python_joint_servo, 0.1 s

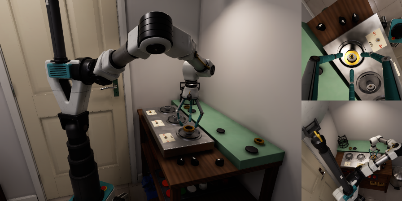R joints 52 129 -76 111 -72 64 98, 193 -600 927, 0 0 -100, 46 89 0, 67, tips 0 -39 199, 35 20 200, -35 20 199. Torso joints 331. Base. Camera -637 -699 1335, 89 34 -32, 34 -94 -3
arm.servo_j([0.915, 2.253, -1.330, 1.931, -1.263, 1.119, 1.712])
arm.gripper.move(0.067)
arm.move_thumb(0.000, -0.039, 0.199)
arm.move_index(0.035, 0.020, 0.200)
arm.move_middle(-0.035, 0.020, 0.199)
torso.move(0.331)
base.move(0.000, 0.000, 0.000)

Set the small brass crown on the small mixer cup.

arm.servo_j([0.914, 2.260, -1.319, 1.930, -1.254, 1.131, 1.706])
arm.gripper.move(0.068)
arm.move_thumb(0.000, -0.040, 0.199)
arm.move_index(0.035, 0.021, 0.200)
arm.move_middle(-0.035, 0.021, 0.199)
